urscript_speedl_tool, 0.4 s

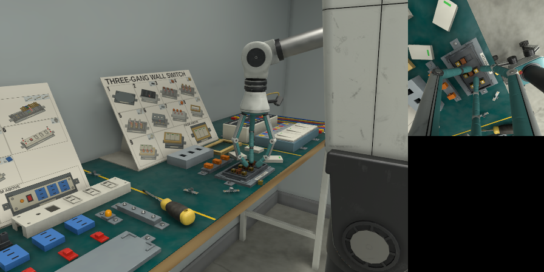R 138 318 862, 0 100 1, -7 1 -100, 23, tips 0 -18 200, 16 9 199, -16 9 199. Base. Camera 359, 0 27 96, 100 -1 0

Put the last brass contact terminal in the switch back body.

speedl(in_tool([0.024, 0.089, -0.054, 0.00, 0.00, -0.02]), a=5)
rq_move(233)
set_thumb([0.000, 0.015, -0.001])
set_index([-0.012, -0.005, -0.004])
set_middle([0.013, -0.008, -0.003])
set_base([0.000, 0.000, 0.000])
